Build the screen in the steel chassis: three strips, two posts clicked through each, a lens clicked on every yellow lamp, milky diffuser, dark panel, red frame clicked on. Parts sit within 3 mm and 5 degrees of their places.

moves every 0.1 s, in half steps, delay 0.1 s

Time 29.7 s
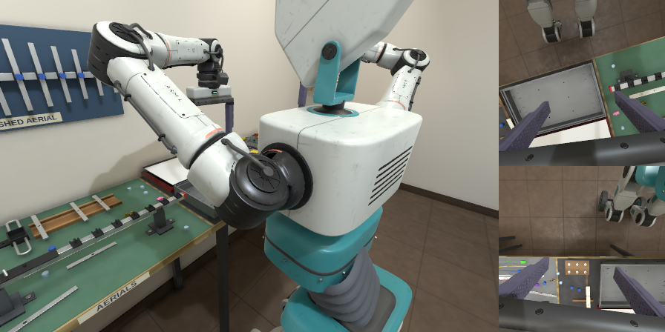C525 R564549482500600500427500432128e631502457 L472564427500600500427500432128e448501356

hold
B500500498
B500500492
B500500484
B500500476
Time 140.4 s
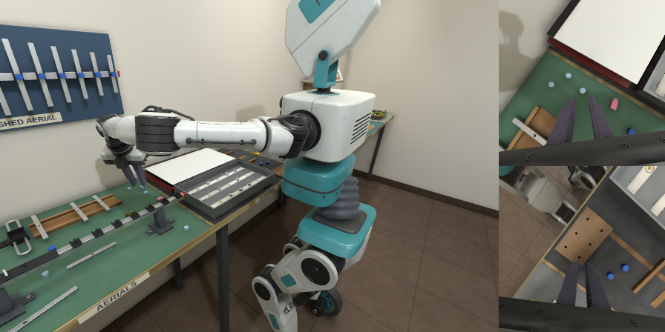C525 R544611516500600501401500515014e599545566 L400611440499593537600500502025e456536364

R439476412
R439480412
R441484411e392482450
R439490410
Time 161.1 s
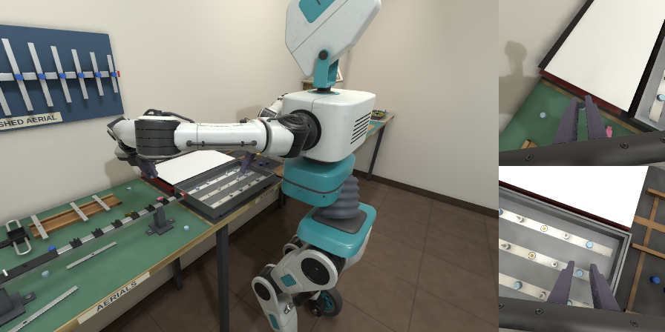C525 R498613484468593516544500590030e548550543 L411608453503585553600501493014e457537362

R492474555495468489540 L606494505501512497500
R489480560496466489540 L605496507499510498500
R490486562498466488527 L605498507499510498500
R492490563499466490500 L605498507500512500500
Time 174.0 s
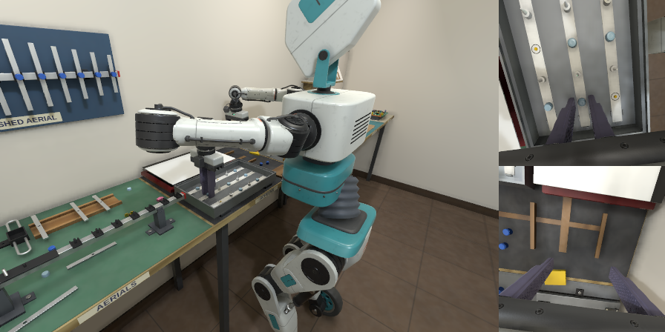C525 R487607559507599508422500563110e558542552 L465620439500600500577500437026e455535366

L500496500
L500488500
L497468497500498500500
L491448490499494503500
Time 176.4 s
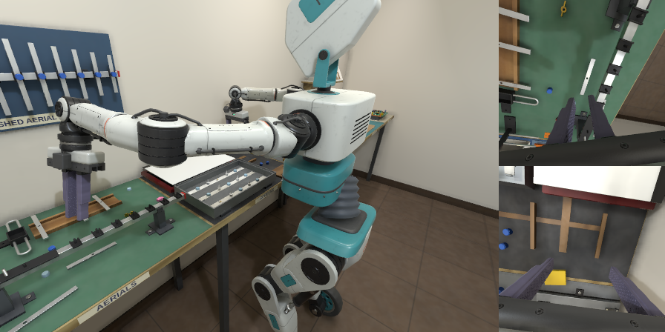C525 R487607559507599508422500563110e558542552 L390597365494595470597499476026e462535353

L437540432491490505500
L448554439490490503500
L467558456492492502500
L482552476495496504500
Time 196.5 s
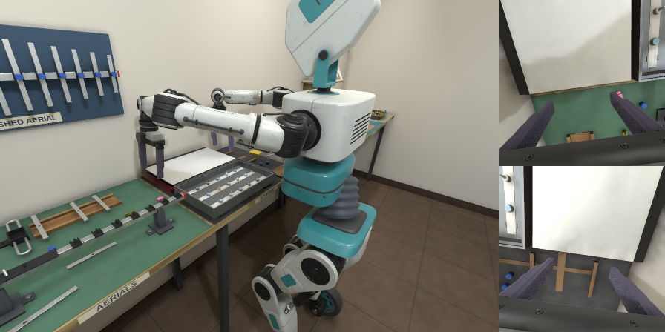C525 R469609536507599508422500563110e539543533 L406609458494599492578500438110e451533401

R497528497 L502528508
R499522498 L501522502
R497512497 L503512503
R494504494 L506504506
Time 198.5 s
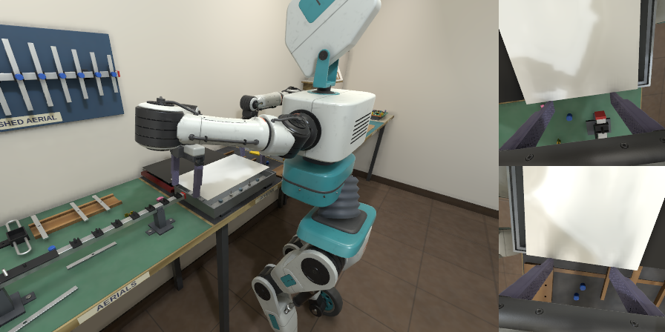C525 R509610501509599512422499563110e553543548 L449609426490599490578501437110e459532359

R499512471491500505500 L526514504
hold
hold
R488496481
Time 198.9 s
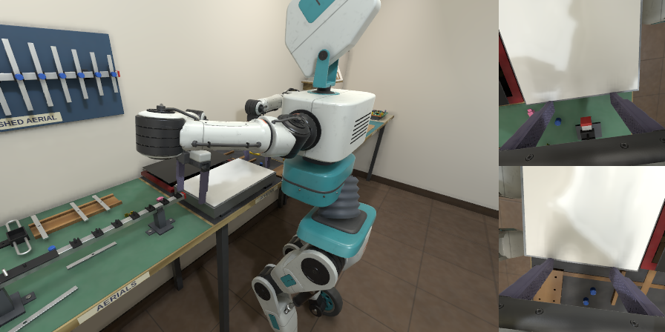C525 R513612497510599511422500563110e553545548 L452612423491599489578500437110e460534356

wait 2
R488498481 L513500515
R488500483 L510502514
R491502486 L509504510
R495502491 L506502505
R499502496 L503504501
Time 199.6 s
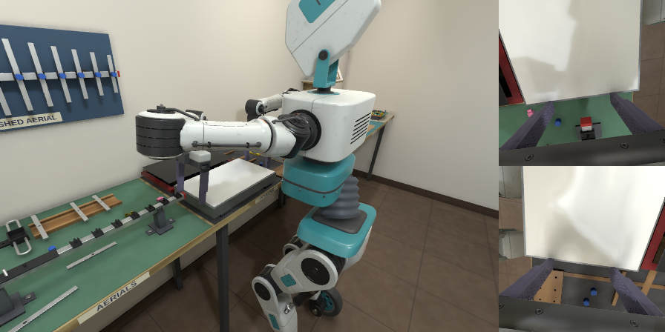C525 R513613497509599511422500563110e554545549 L452612423491599490578501437110e461534355

R502502499 L499504496
R504502501 L498502494
L496502495
R503502501
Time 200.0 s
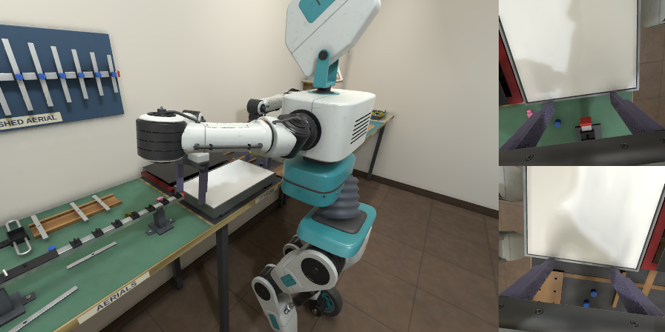C525 R513613497507599508422500563110e556546550 L452613422493599492578500437110e461535354

hold
L499502498
R499498504 L497500499
R491484511 L488486508
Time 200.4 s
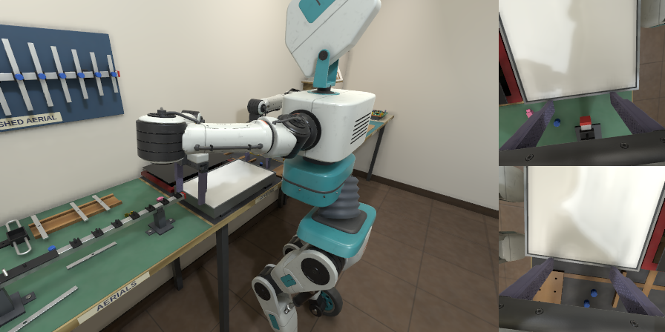C525 R513613498507599508422500563110e556546551 L452613422494599492578500438110e462535353

R477470520 L474470518
R454472539 L452470536
R436480556 L432478552
R425486563 L422488560e473472569
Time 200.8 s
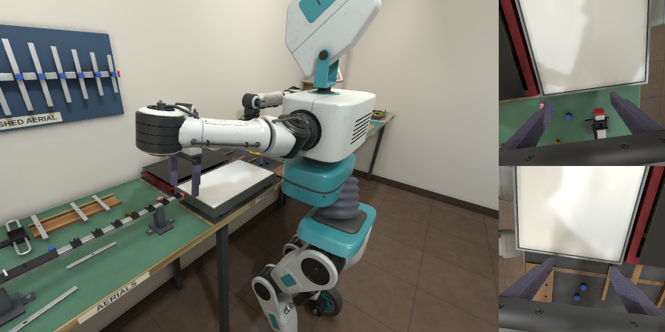C525 R506607504507599508422500563110e556543551 L444607428494599492578500437110e460533358

R423490563 L422490560
R423492563 L420490560
R423494563 L420494560
R423496563 L420496560
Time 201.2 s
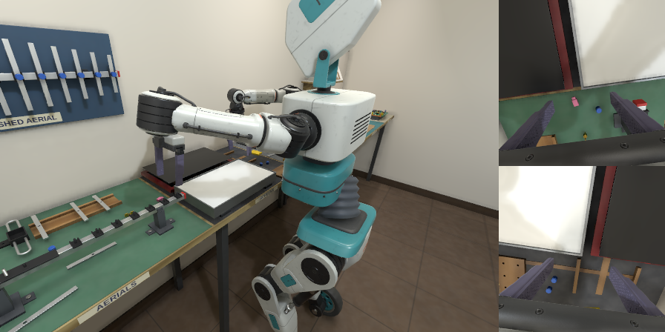C525 R489605518507599507422501563110e552542547 L427605441494599492578499437110e454528374

R423498563 L420498560
R423500563 L422500560
R427506560 L425506555
R445518544 L443518541
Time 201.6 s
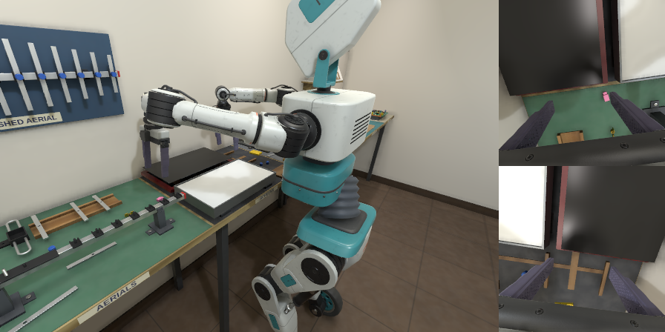C525 R473605532508599507422501563110e544541539 L410605455494600492578499437110e451529393

R467526527 L466526525
R483518514 L485518511
L494506502
hold
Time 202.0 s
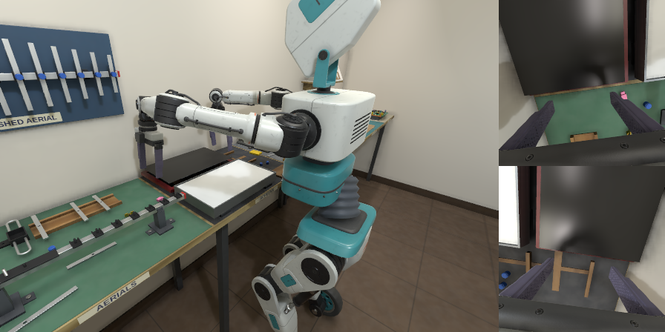C525 R467609537507599508422501563110e537543530 L404609459494599492578500437110e451533404

hold
R497514497 L502514506
R494528495 L505526509
R494530495 L504528507
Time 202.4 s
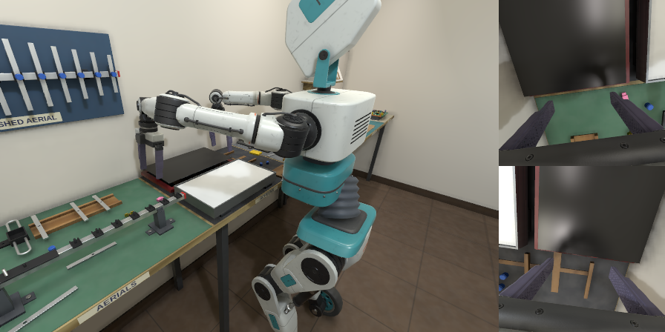C525 R466612537507599508422500563110e537544530 L404612460493599492578500437110e451535404

R497522497 L501522504
R496512495 L503512503
R494504494 L506504506
R491500490 L507500510
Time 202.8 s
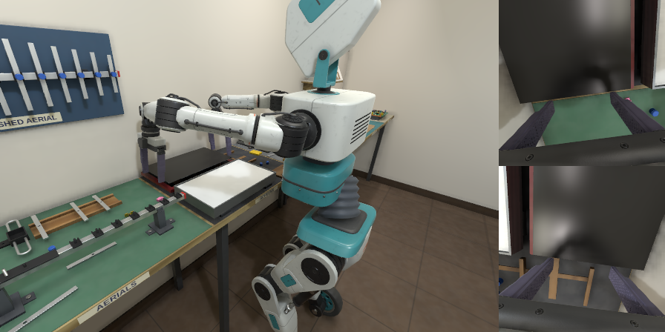C525 R465615536507599508422500563110e536546529 L405615461493599492578500437110e451536405

R490498486 L510498514
R491486484 L513488515e502486508
R495474478 L518476511
R513470462 L539468496
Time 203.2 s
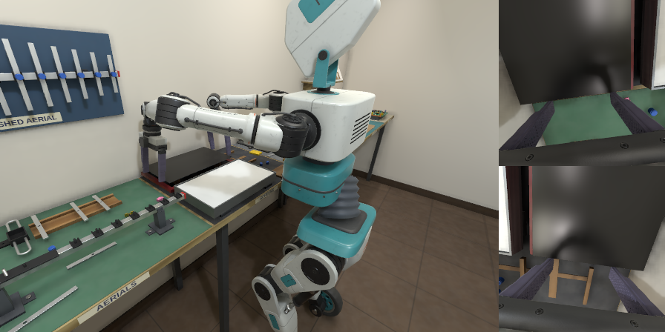C525 R465613536508599510422500563110e535546526 L405613461492599490578500437110e451535406

R537474445 L561472479
R555482428 L579482465
R566488421 L589490456
R571494417 L594494452
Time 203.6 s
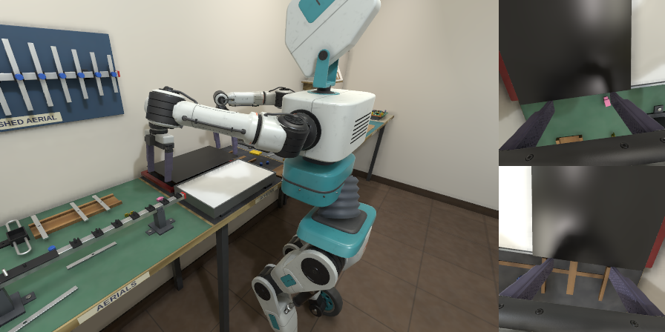C525 R478609525508599511422500563110e544543540 L418609450491599490578501437110e451529388

R573496417 L596496451
R570496415 L594496452e517496426
R570496415 L594496452
R571496417 L596496451
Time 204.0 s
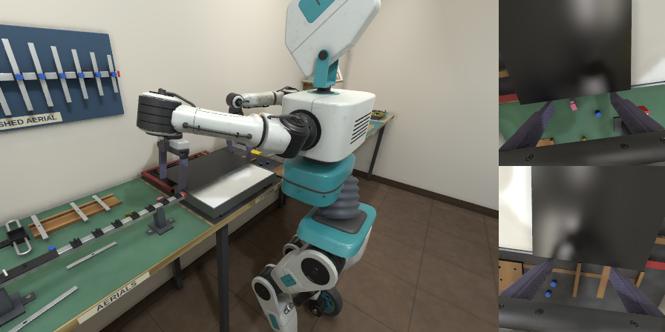C525 R493609513509599511422499563110e550543546 L433609438490599490578501437110e454529375

R569496418 L594498452
R562498422 L587500456
R553502429 L579504463
R533510446 L559512480
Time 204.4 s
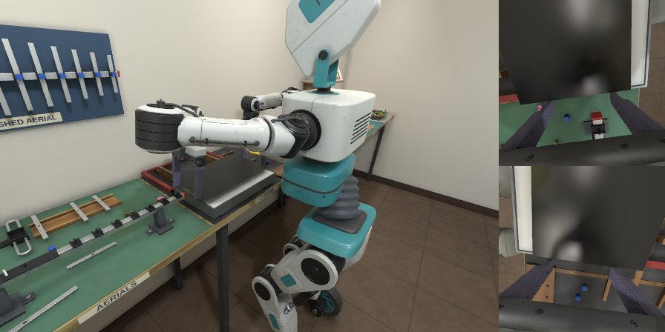C525 R510610500509599512422500563110e553544548 L450610425490599490578501437110e459532359

R515514460 L541516496
R499510471 L525510507
L516502512
hold
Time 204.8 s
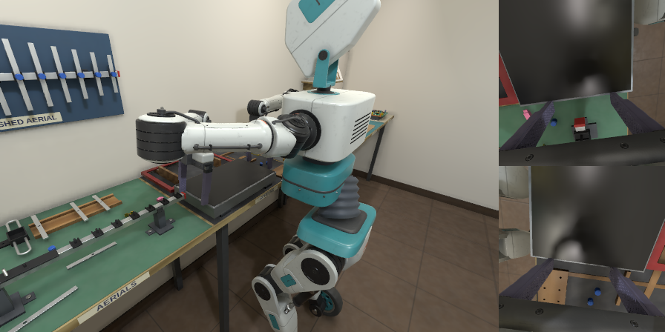C525 R515612496510599511422500563110e553546548 L455612421491599489578501437110e461535354

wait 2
L512500513
R488500483 L510502512
R490502486 L509504510
R493502492 L506502506
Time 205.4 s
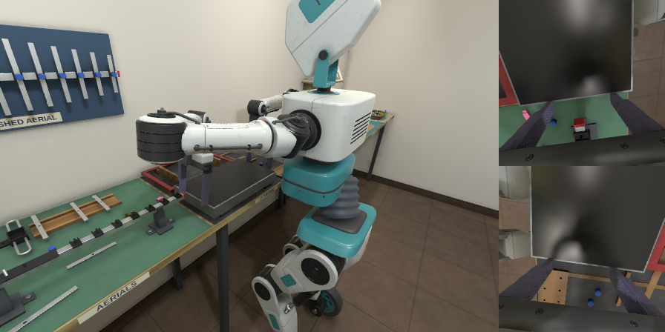C525 R515613495509599511422500563110e554546549 L455612421491599490578501437110e462535353

R498504494 L503504501
R500502500 L499504498
R503502501 L496502495
L496502495
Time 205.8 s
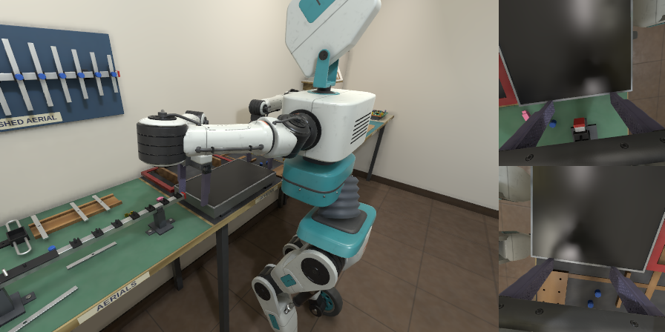C525 R515613496507599509422500563110e555546550 L455613421493599492578500437110e462536352

hold
R503502501
hold
R499498504 L496498501
R490484514 L486484509e496488508
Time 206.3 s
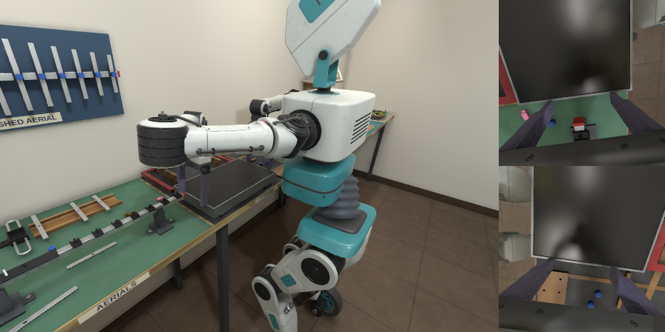C525 R515613495506599508422500563110e556546551 L454613420494599492578500438110e463536351

R474470525 L471470522e491476518
R451472544499500503500 L445474540502500499500e482474535
R429484562497500503500 L422484553503500497500e474478552
R419490571495500504500 L414490560503500497500e471480563
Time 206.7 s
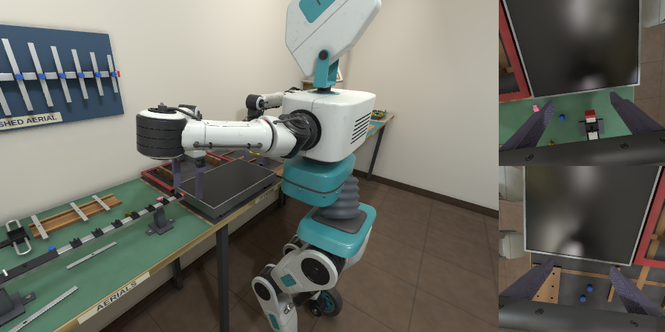C525 R508608503506600507422500563110e557544551 L445608427494600493578500438110e459531359

R419494571 L415492562503500497500e472484572
R421494570497500505500 L415494564506500498500e476488570
R419496571497500505500 L413498563506500498500
R420498573497500505500 L412498561504500499500
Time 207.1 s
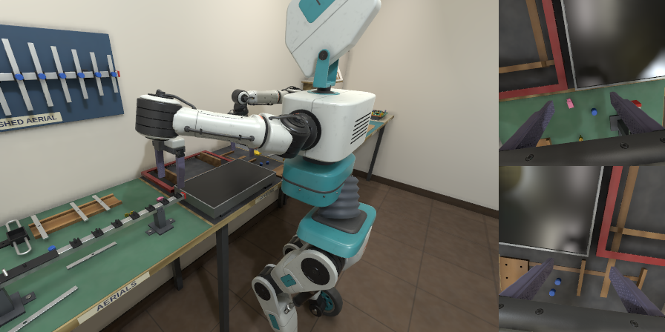C525 R492606517504600504422501563110e555543550 L429606439497600495578499438110e455529371

R419500571497500505500 L412500561504500499500
R419504571497500505500 L415504562506500498500
R422508566497500505500 L418510559
R443520551 L436520543503500501500
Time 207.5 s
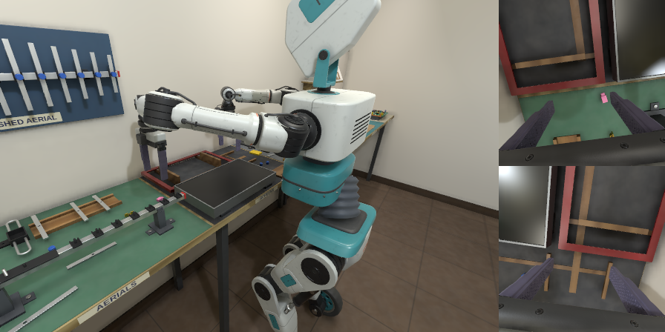C525 R475606533502600501422501563110e548543544 L410606452500600498578499438110e451531391

R462528533501498504500 L460528527503500501500
R481520514 L481520512
hold
hold
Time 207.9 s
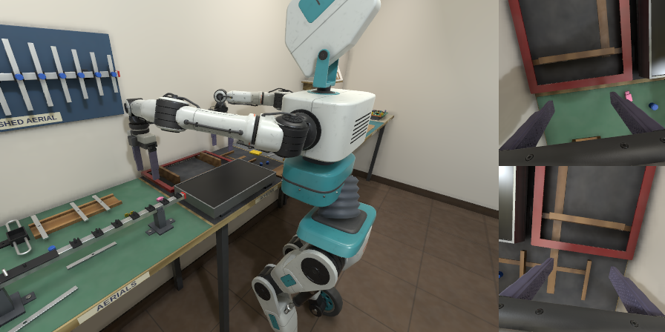C525 R466611541501600499422501563110e541545536 L400611459501600500578499438110e451536404

hold
R499526496 L504526501
R500552492500502500500 L507552502
R500556492 L506556500
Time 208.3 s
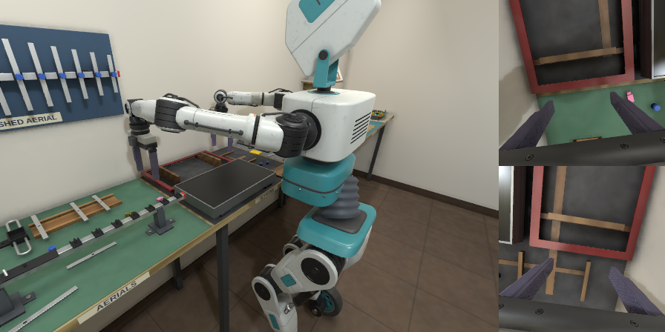C525 R466612541500600500422500563110e541546536 L401612459500600500578500438110e451537404

R498540494 L504540501
R498522494 L506520505
R496508493 L507508508
R491500490 L507500510500502500500
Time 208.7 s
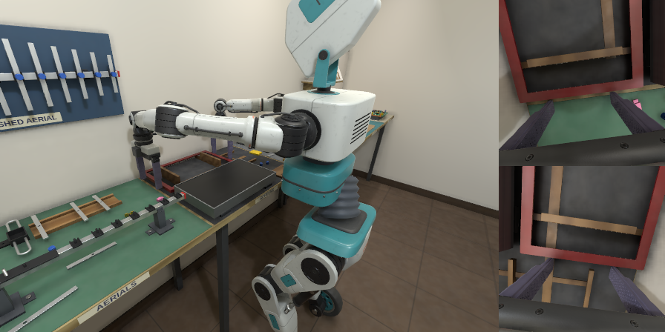C525 R466622539500600500422500563110e541551535 L402622460500600500578500438110e450541404

R490496486 L510496512
R489484485 L510484514
R491466484 L513468515
R497442478 L520444511e503464489
